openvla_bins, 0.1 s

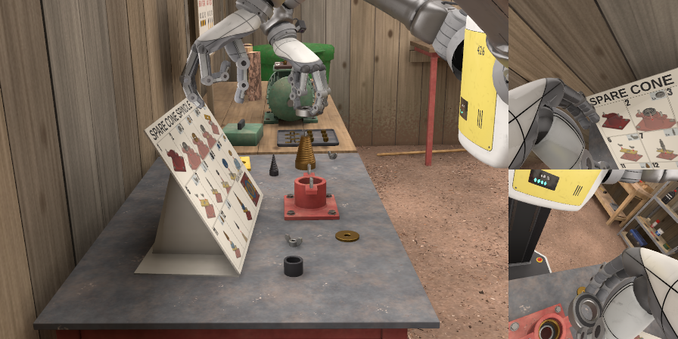R 116 -139 1267, 2 95 30, 59 23 -77, 44, tips 14 20 134, 26 80 136, 7 80 135, -11 46 60. L -61 -125 1001, 4 95 29, 95 -12 28, 54, tips 13 -16 134, 25 -86 136, 7 -86 135, -11 -44 72. Base. Camera 474, -3 -96 -29

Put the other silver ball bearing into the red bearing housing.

129 150 135 127 126 128 70 128 128 128 128 128 128 128 128 128 128 128 128 128 128 128 128 128 128 132 128 128 128 128 128 128 128 128 128 128 128 128 128 128 128
